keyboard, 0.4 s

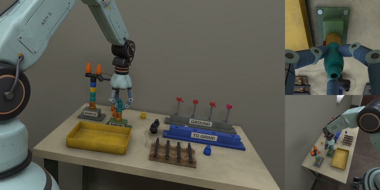R -64 360 914, 0 100 1, 61 -1 79, 18, tips 0 -15 145, 16 9 145, -15 9 145. Base. Camera 469, 3 31 95, 99 -10 0

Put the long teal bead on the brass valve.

> r3 x18 thumb 0 -27 19 index 34 21 31 middle -33 19 28
